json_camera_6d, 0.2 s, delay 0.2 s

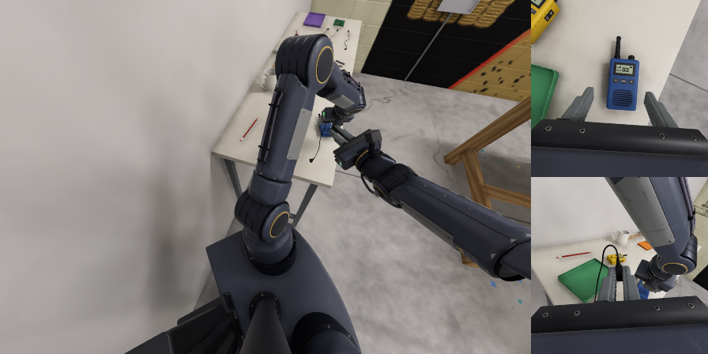R 214 -137 556, -35 -68 65, 84 -53 -11, 9. L 283 -242 817, -1 3 100, 100 -2 1, 76. Camera 660, 0 -50 -87
{"right": {"position": [0.214, -0.137, 0.556], "rotation": [-0.418, -0.511, -0.751, 0.840, -0.532, -0.106], "gripper": 0.009}, "left": {"position": [0.283, -0.242, 0.817], "rotation": [-0.021, -0.999, 0.031, 1.000, -0.021, 0.009], "gripper": 0.076}}

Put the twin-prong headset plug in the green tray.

{"right": {"position": [0.213, -0.137, 0.556], "rotation": [-0.418, -0.511, -0.751, 0.840, -0.532, -0.106], "gripper": 0.000}, "left": {"position": [0.219, -0.275, 0.741], "rotation": [-0.018, -1.000, 0.018, 1.000, -0.018, 0.005], "gripper": 0.076}}
